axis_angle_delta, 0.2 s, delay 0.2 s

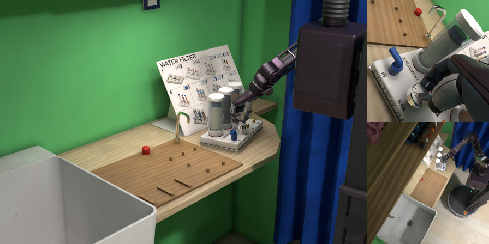R 434 -221 85, -1 -1 -100, 85 52 -1, 10, tips 13 30 103, 20 53 105, 5 53 104, -8 33 54, -18 33 48. Base. Camera -405 1247 733, 56 -75 -36, -80 -60 0

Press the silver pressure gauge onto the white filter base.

position: -0.1 0.0 0.6; rotation: 0.19 -0.98 0.09 0.1; gripper: 4.4; thumb: 0.0 -1.9 0.2; index: 0.0 1.4 0.1; middle: 0.0 1.5 0.2; ring: 0.0 0.0 0.1; little: 0.0 0.0 0.1
